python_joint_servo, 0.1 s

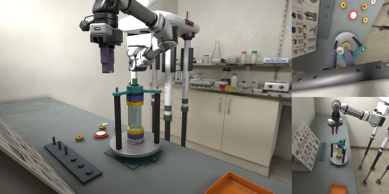R joints -70 108 81 71 76 103 60, 740 317 281, 1 0 -100, -90 -44 -1, 22. Torso joints 673. Base. Camera 1077 737 302, -76 -61 -20, -63 78 0
arm.servo_j([-1.221, 1.885, 1.419, 1.240, 1.319, 1.802, 1.042])
arm.gripper.move(0.022)
torso.move(0.673)
base.move(0.000, 0.000, 0.000)

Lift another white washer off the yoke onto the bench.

arm.servo_j([-1.270, 1.895, 1.375, 1.461, 1.260, 1.785, 0.858])
arm.gripper.move(0.014)
